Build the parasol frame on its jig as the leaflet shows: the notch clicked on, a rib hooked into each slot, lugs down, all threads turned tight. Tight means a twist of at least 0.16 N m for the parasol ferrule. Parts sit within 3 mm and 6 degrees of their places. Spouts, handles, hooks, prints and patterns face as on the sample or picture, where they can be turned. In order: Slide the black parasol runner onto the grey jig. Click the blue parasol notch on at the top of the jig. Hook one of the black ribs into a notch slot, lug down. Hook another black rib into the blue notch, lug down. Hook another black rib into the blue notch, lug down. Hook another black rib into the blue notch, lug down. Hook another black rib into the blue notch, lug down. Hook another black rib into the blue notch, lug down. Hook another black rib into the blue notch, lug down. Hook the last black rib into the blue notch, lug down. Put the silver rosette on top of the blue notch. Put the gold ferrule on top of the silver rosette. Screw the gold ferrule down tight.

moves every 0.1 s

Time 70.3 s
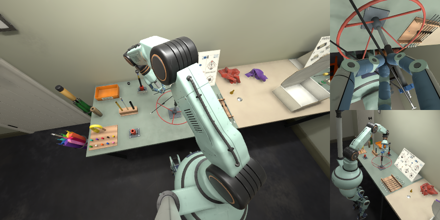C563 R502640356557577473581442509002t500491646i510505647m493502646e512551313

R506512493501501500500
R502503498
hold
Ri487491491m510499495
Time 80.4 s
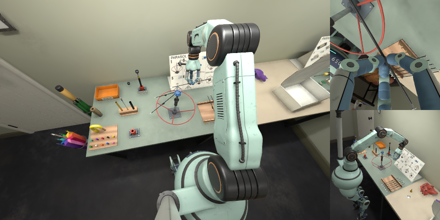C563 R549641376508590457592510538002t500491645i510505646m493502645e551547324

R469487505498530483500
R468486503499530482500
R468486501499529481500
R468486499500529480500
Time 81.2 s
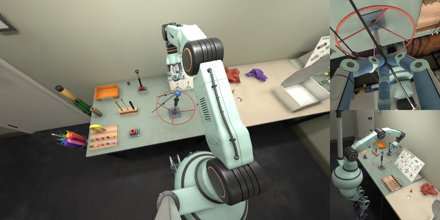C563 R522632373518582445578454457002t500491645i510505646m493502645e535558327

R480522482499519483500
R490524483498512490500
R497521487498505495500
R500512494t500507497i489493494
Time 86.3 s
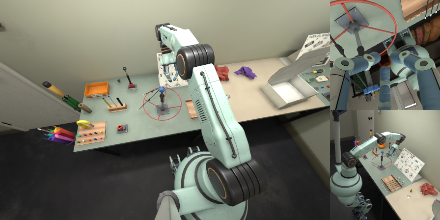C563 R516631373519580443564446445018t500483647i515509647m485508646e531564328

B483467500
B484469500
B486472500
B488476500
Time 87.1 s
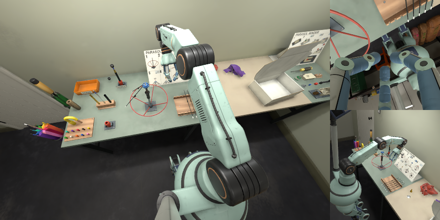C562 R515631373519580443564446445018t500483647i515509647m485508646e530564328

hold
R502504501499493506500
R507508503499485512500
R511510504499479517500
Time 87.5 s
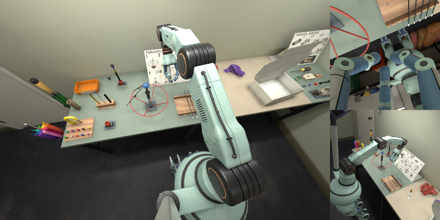C563 R517633373518581444574452454018t500483647i515509647m485508646e532563328

R512513503499474520500
R513514503499471521500
R514513503500471521500
R514513503500470521500
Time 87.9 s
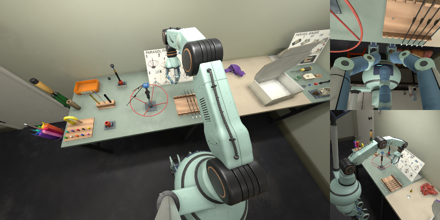C563 R523639375514586450597478491018t500483647i515509647m485508646e536558327

R514512502500469520500
R515513501501469519500
R514512501501468519500
R514512500501468518500
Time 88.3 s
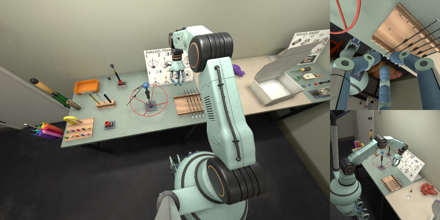C563 R529644376511590457592507538018t500483647i515509647m485508646e540554326

R515511500502468517500
R515511499502467516500
R514511498502467515500
R514510497502467515500
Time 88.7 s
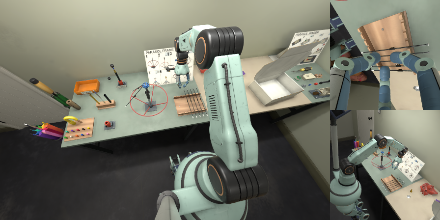C563 R535650376508593464559524577018t500483647i515509647m485508646e544549324

R515510497502466515500
R515509497503466513500
R514510496503466512500
R514511494503466512500
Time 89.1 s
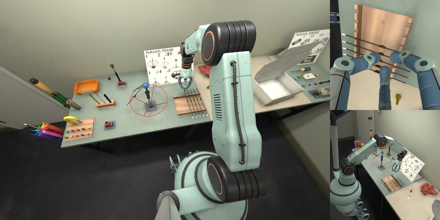C563 R542654375506596472507528596018t500483647i515509647m485508646e547545322

R515513494503466511500
R515517493504465510500
R514522492504466509500
R512529490503471507500
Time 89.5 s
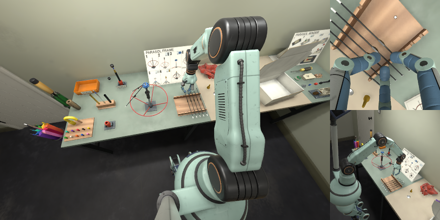C563 R548662372503598479455520587018t500483647i515509647m485508646e551542321

R510535489503477505500
R506531491502487502500
R503524494501495501500
R501513497
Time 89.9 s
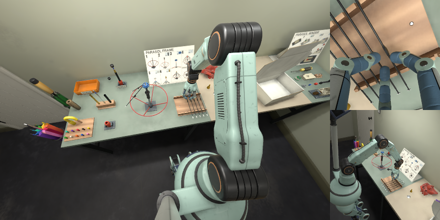C563 R551675368503599483435515575018t500483647i515509647m485508646e552547324

hold
hold
hold
R500506498
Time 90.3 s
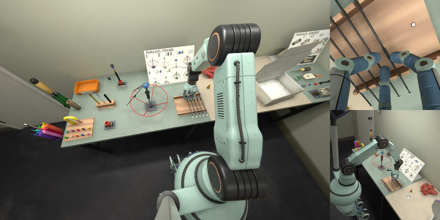C563 R551677368503599483435515575018t500483647i515509647m485508646e552547324

R500513496500499499500
R501516496
R501514497
R500509498
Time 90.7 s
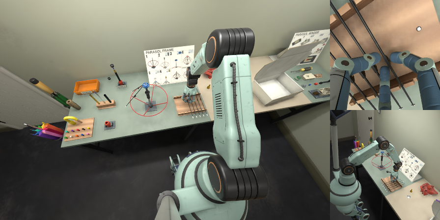C563 R552683366504598483435515574018t500483647i515509647m485508646e552551326

hold
hold
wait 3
R501500500
hold
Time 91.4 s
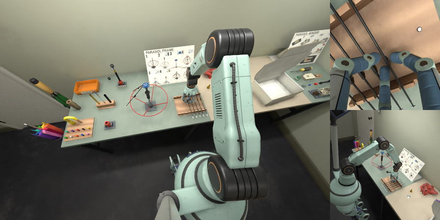C563 R552683366504599483435515574018t500483647i515509647m485508646e552551327

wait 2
Rt500505500i495497500m504498500
hold
Rt500505500i495497500m504498500
Rt500505500i495497500m504498500
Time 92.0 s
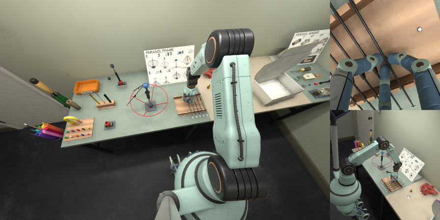C563 R552683366504598483435515574010t500488647i511507647m489506647e552551327

Rt500505500i497498500m504498500
Rt500500499i499499499m505498500
Rt500499499m505497499
R500500500m506497499
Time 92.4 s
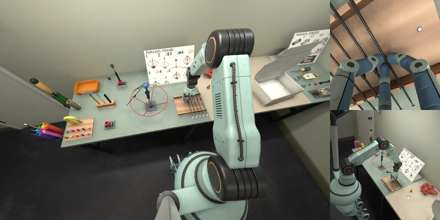C563 R552683366504599483435515574007t500489647i512506648m491505647e552551326

Rt500505499i493496497m505498497
Rt500508497i489494495m508496495
Rt500510495i485493492m511494492
Rt500509496
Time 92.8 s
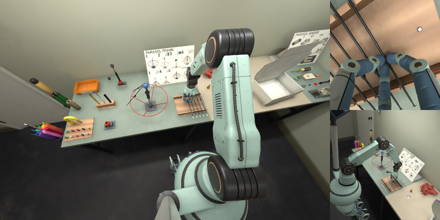C563 R552683366504598483435515574002t500491646i511505647m493503646e552551326

hold
Rm510496494
hold
hold
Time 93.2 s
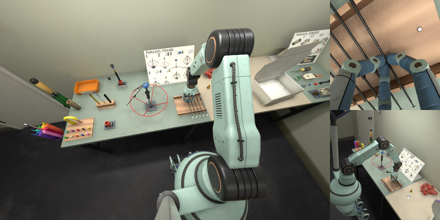C563 R552683366504598483435515574002t500492646i510506647m493503646e552551326

R500494500
R500486500
R499474502499499501500
R497464505499497501500
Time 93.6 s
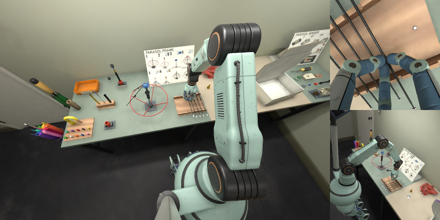C563 R551675367503598483434515573002t500492646i510506647m493503646e552547324

R491454511498490504500
R484450517496482507500i487491493
R477458521496475510500
R473471523496471512500
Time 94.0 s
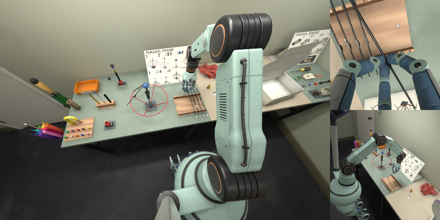C563 R543655374498598479413509549002t500492646i510505648m493503646e551540320

R470480522496469514500
R469485520496469515500
R469487518497469516500
R470487516499469516500
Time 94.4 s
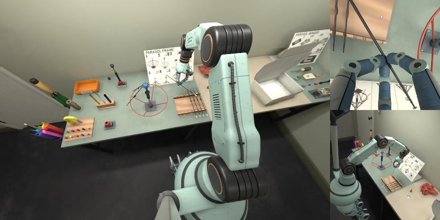C563 R529648382489595470401489504002t500492646i510505648m493503646e547548324

R471486513500469517500
R471485511500470517500
R471484509500471517500
R472484507501471518500
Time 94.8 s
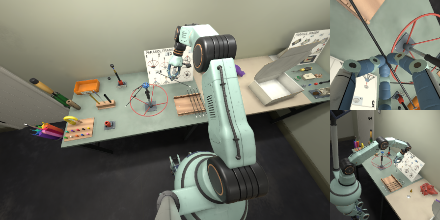C563 R516641386480591463415465460002t500492646i510505648m493503646e544556328

R474484504502471518500
R475484502502471519500
R475484500502471519500
R475486498503471519500
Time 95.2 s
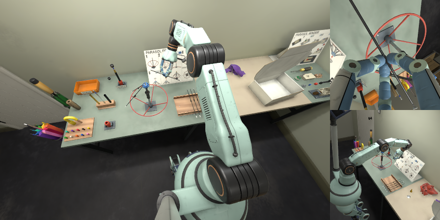C563 R505633387474586456453449428002t500492646i510505648m493503646e540564331

R475491494503471519500
R474498491502472519500
R474510487500476517500
R475521484499481513500
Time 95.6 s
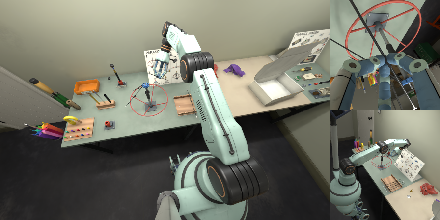C563 R493635382471580447499444417002t500492646i510505648m493503646e535573332

R481524486498488508500
R488521490498495503500i486491492m510497495
R495512495
R499504498500500500500
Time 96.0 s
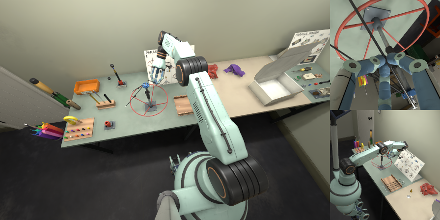C563 R489642378472577443508443419002t500492646i510505648m493503646e532578332

hold
hold
R500503499502501499500
R500506498503501498500
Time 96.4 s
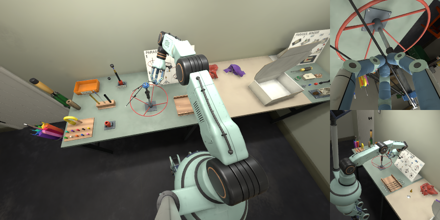C563 R489643377472578444507444417002t500492646i510505648m493503646e532576332

R499506496
R499506496501500499500
R498505497
R498505498
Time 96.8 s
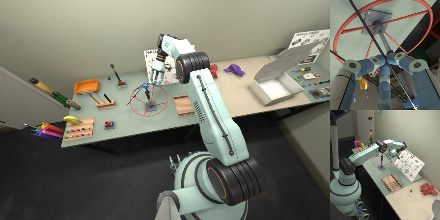C563 R488645376473579446506445417002t500492646i510505648m493503646e531573331

R499505500
R500505501
hold
hold
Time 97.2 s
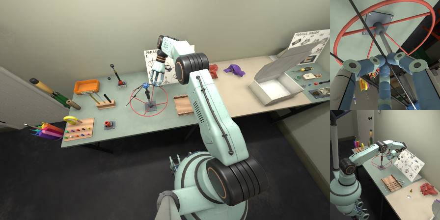C563 R488647376473580446506445417002t500492646i510505648m493503646e531574331

hold
R500501500
R501502500499500500500t500506497i489493494m507498496
Rt500502499i496498498m503499499
R500501500t500499500i501500500m499501500
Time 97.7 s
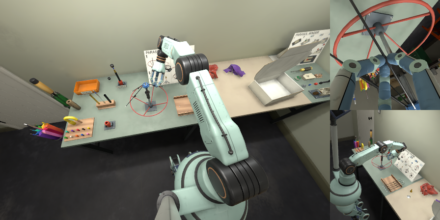C563 R488647376473579445506444417003t500492646i511506648m493503647e531575331

Rt500497500i503501500m497502500
Rt500495500i504502500m496503500
Rt500491500i505503499m492505500
Rt500493500i503502499m494504500
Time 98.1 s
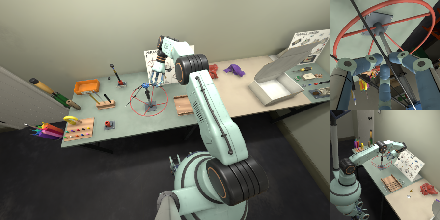C563 R488648376473579445506444417015t500485646i515508647m487507646e531575331

Rt500496500i501501499
hold
Ri499500500
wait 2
R502494504
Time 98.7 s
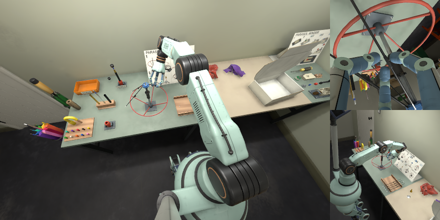C563 R488647376473579445506444417019t500483646i515509647m485508646e531575331

R505486509500501500500
R510478512501504498500
R515474514501509495500
R523480515500518489500
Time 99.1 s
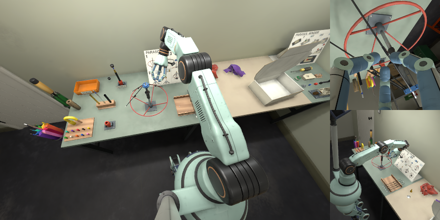C563 R494638382472581449494445416019t500483646i515509647m485509646e534574332

R529492514499526483500
R531502511498530480500
R531510507498531480500
R531514504498531480500
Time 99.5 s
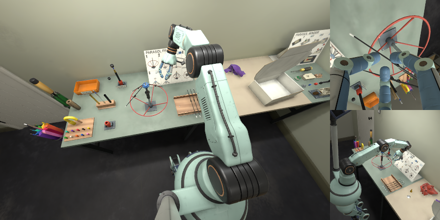C563 R507640387475588458443452433019t500483646i515509647m485509646e540565331

R531515501498531481500
R533516499498531481500
R534515497499531481500
R534515495500532481500
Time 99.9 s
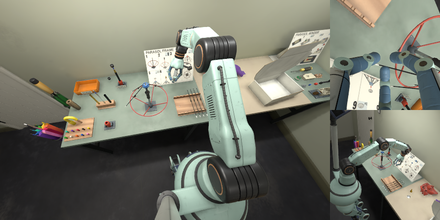C563 R522647386483593466408472471019t500483646i515509647m485509646e545558329

R535514493500532482500
R536514491501533483500
R536513489501533483500
R535512486502533484500
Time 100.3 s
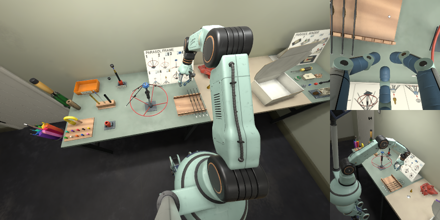C563 R538653382492596474402497520019t500483646i515509647m485509646e550550325

R536514484503533485500
R536518480503534485500
R534524478504533486500
R527532479504526489500
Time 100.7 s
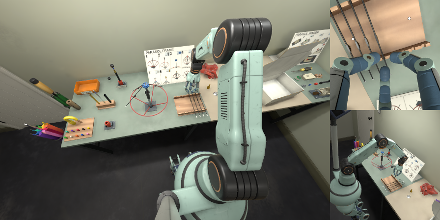C563 R554663374501598481425513565019t500483646i515509647m485509646e554543322

R519537481503518493500
R510533487501510496500
R504524492500504498500
R502513496
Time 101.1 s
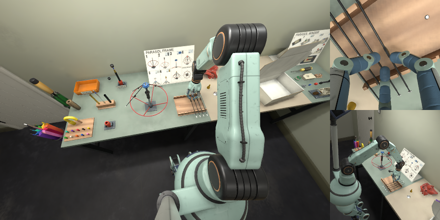C563 R558676369503598482435515575019t500483646i515509647m485509646e556547324

hold
hold
hold
R499507499
R499513498
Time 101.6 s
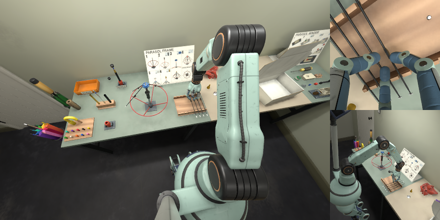C563 R558677369503598483435515574019t500483646i515509647m485509646e556549325

R499516497
R500515497501500500500
R500509498
hold
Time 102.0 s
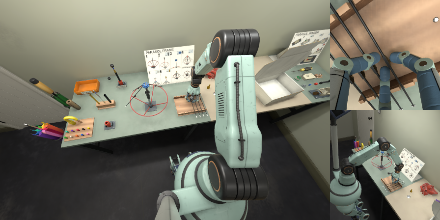C563 R558683368503599483435515575019t500483646i515509647m485509646e556552327

hold
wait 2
R501500499499500500500t500504500i495497499m504498500
hold
Rt500504500i495497500
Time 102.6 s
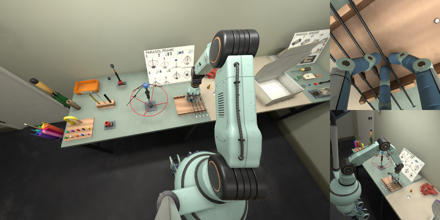C563 R558683367503598482435516574013t500485646i512507646m487507646e556552327

Rt500504500i496498500m504498500
Rt500504500i496497500m504498500
Rt500500499i499499499m501500500
Rt500503498i494496496m504498497
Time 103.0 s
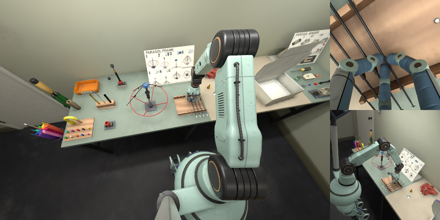C563 R558683367503598482435515574008t500488647i510506647m489506647e556552327

Rt500506497i490494494m508496495
Rt500508496i488493493m510495494
hold
hold
